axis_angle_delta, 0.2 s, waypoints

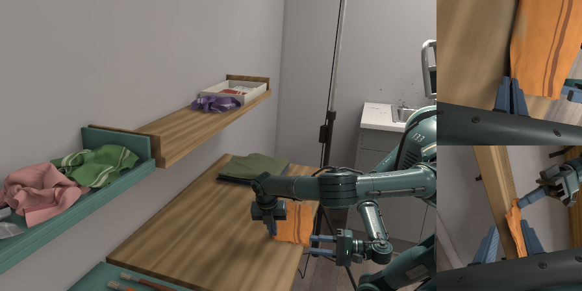R 374 161 799, 99 13 -7, 8 -1 100, 37. L 507 181 825, -12 -29 -95, -97 -16 17, 3. Base. Camera 249 1229 1509, 38 -86 -33, -91 -41 1

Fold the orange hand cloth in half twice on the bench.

right position: 0.3 0.1 0.1; rotation: -0.22 -0.95 0.20 0.2
left position: 0.0 0.0 0.0; gripper: 0.5
base: 0.0 0.0 0.0
